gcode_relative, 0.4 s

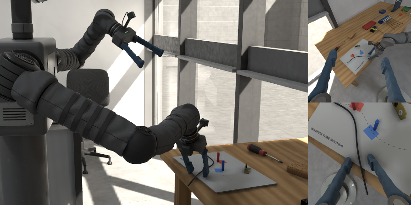R 603 55 826, 28 36 -89, 79 -61 0, 44. L 448 242 1220, 71 -42 -56, -63 -75 -23, 124. Camera 283 -1341 1363, 11 97 -20, 99 -11 0

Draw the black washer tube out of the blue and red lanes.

T1 G91 G1 X-7.8 Y-10.4 Z65.1 A0.0 B0.0 C0.0 S44.4
